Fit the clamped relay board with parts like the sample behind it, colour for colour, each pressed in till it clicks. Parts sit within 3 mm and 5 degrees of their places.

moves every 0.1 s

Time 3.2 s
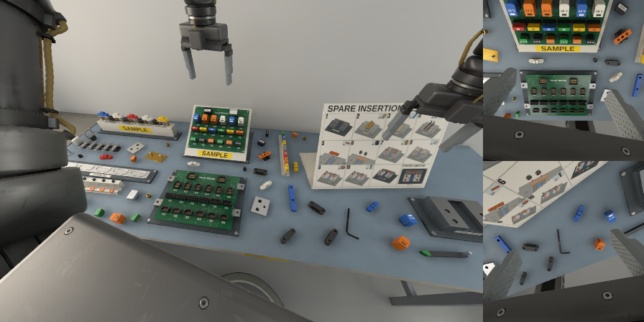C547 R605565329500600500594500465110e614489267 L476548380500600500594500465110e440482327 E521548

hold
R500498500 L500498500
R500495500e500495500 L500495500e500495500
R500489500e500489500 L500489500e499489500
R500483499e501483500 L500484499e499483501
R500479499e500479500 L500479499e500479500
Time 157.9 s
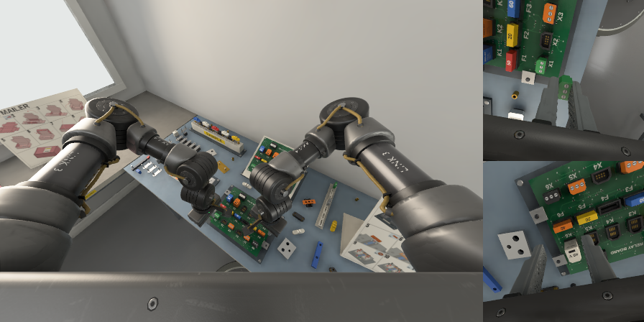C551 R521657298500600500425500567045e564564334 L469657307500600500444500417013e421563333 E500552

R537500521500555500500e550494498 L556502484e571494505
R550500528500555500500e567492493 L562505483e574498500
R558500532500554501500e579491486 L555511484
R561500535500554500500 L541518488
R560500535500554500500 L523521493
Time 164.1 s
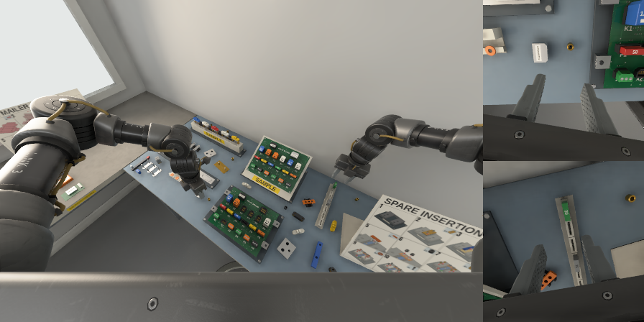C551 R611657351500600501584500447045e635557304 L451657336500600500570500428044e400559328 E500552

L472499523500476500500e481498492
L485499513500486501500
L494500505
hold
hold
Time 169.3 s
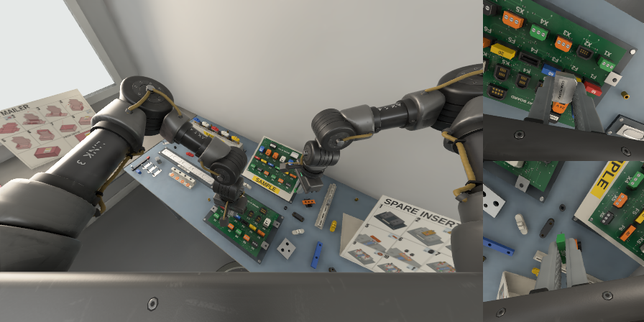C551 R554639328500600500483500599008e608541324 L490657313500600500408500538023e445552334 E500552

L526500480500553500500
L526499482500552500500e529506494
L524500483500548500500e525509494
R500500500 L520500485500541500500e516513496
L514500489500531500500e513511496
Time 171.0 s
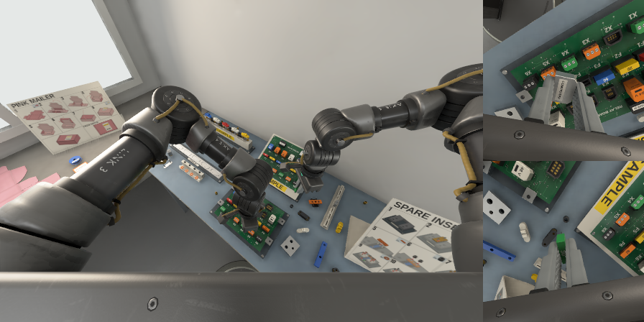C551 R554639327500600500484500599008e607541323 L504657302499600499483500599023e461555330 E500552

B460498558
R499498498 B456498565
R500499499500499500500 B452497573
B451497575
R500500500 B451497575
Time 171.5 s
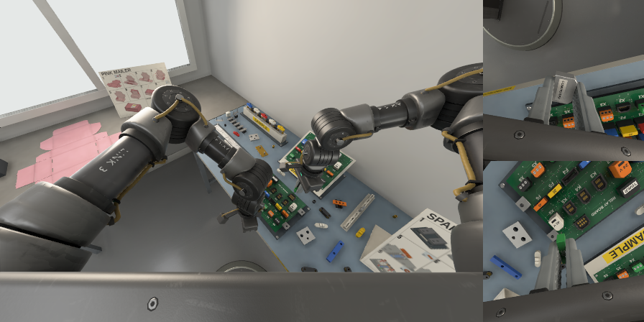C551 R554638328500600500483500599008e608541324 L504657303500600500483500599023e461555331 E500552

B452497573
B455497569
B459497563
B466498552
B473499540
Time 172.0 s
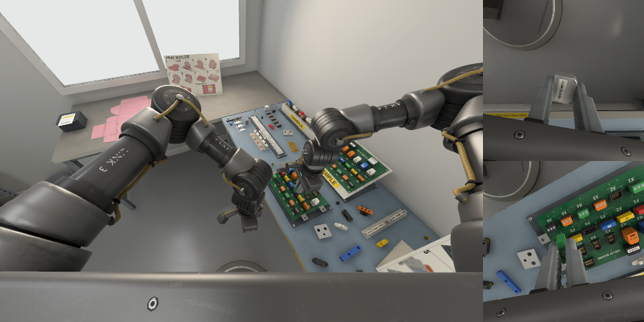C551 R554638328500600501483500599008e608541325 L504657303500600500483500599023e462555332 E500552

R502501501 B481499528
B490499516
R502501501500501500500 L502501502 B499499506
R502501502 B509499502
B518499504
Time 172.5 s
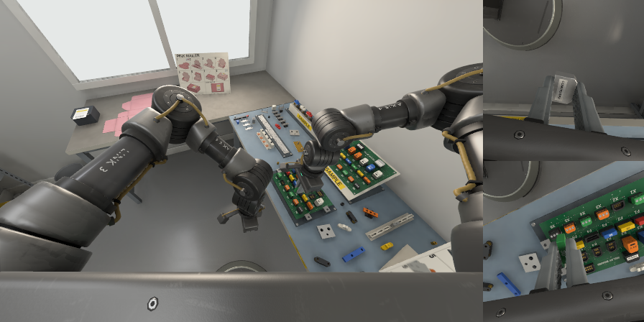C551 R554638328500600501484499599008e608541325 L504657303500600500483500599023e462555332 E500552

B527500508
B536500511
B544500512
L499500502 B551500511
B558501513
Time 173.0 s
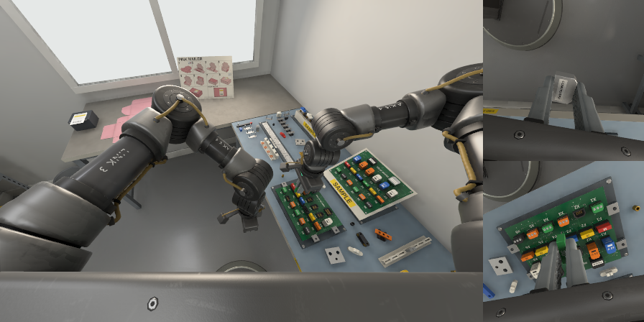C551 R555638328500600501484499599008e608541325 L505657303500600500483500599023e462555332 E500552

B562501513
B565501512
B568501511
B570501512
B570501512
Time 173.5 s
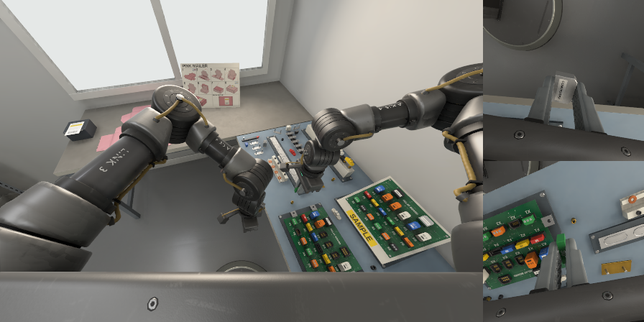C551 R554638328500600500484500599008e608541324 L504657303500600500483500599023e462555331 E500552

B570501512
B568501511
B563501509
B559501508
B552501507
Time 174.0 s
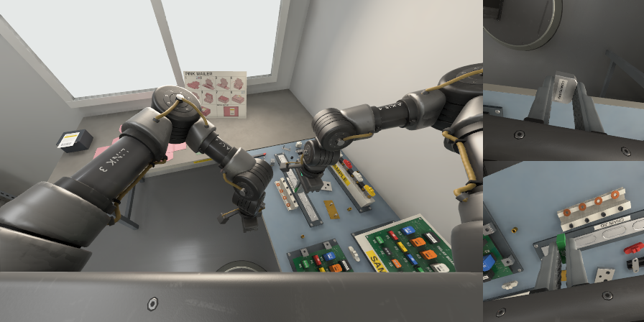C551 R554638328500600500484500599008e608541320 L504657302500600500483500599023e462555327 E500552

B545501506
B537501505
B529501503
B520501501
B511501500
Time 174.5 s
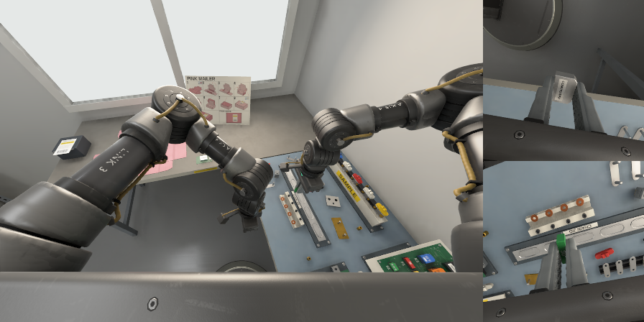C551 R555638327500600500484500599008e608541323 L504657302500600500483500599023e462555329 E500552

B504501498
B500501493
B499501486
B500501478
B501501472
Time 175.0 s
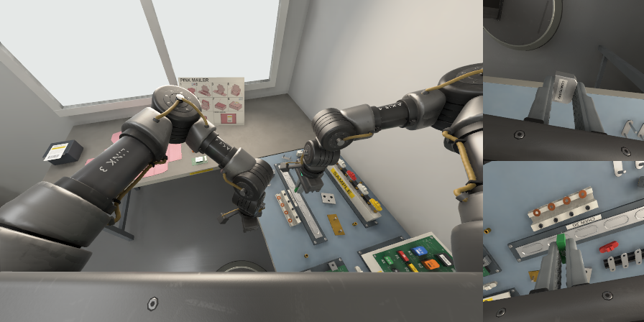C551 R555638328500600501484499599008e608541325 L505657303500600500483500599023e462555332 E500552

B501501465
R501500500 L501500500 B500501459
B500501452
B500501446
L501500499 B501501441
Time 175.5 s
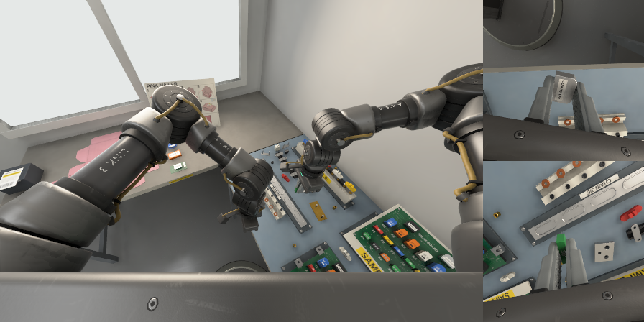C551 R555638328500600501484499599008e606541327 L505657303500600500483500599023e459555330 E500552

R501500500 B501501437
B501501431
B501501428
B501501424
B501501421
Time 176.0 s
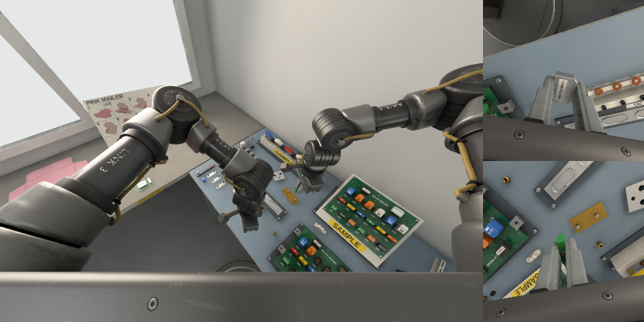C551 R555638328500600500484500599008e605541327 L505657303500600500483500599023e458555330 E500552

R500500499 L500499499500501500500 B501501417
R500500499 B501501416
B501501415
B502501414
B502501414
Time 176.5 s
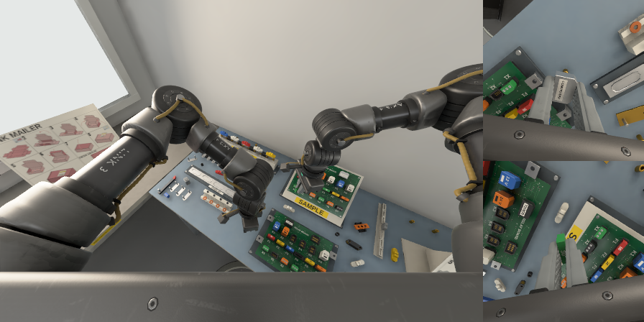C551 R555638328500600500484500599008e605541327 L505657303500600500484500599023e458555330 E500552

B502501414
B501501415
B501501419
B502501420
B502501423
